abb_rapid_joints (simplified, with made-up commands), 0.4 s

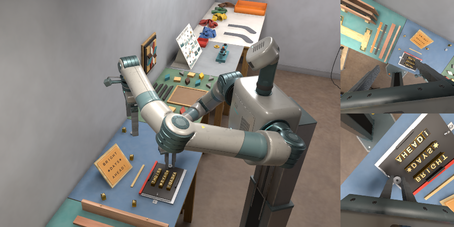R joints -7 46 -23 128 -142 97 128, 331 -332 35, 0 0 -100, 100 6 0, 26. L joints 107 1 -80 78 105 -103 80, 569 -103 544, 0 0 -100, 0 -100 0, 128. Torso joints 935. Base. Camera 729 989 1359, -23 -79 -57, -96 26 3
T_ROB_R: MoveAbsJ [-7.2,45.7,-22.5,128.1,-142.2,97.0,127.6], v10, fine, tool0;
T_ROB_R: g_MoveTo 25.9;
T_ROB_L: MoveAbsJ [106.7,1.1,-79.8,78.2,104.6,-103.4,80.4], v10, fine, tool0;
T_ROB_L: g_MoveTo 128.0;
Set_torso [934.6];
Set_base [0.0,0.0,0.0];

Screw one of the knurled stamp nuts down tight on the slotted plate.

T_ROB_R: MoveAbsJ [-9.0,42.0,-18.3,127.8,-143.9,99.5,138.9], v50, fine, tool0;
T_ROB_R: g_MoveTo 1.2;
T_ROB_L: MoveAbsJ [106.7,1.0,-79.8,78.1,104.6,-103.4,80.3], v10, fine, tool0;
Set_base [0.1,0.0,0.0];
